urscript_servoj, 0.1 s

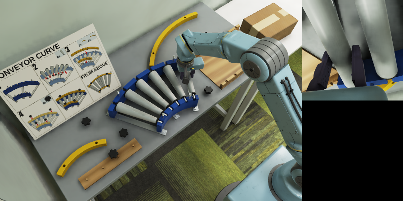R joints -4 45 -3 83 -13 65 8, 642 20 61, -5 3 -100, 47 88 0, 33. Torso joints 504. Base. Camera 195 553 993, 40 -32 -86, -62 -78 0
servoj([-0.0617, 0.7814, -0.0603, 1.4496, -0.2216, 1.1315, 0.1467])
rq_move(139)
set_torso([0.504])
set_base([0.000, 0.000, 0.0000])

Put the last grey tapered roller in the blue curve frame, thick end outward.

servoj([-0.0617, 0.7885, -0.0600, 1.4632, -0.2128, 1.1051, 0.1551])
rq_move(252)
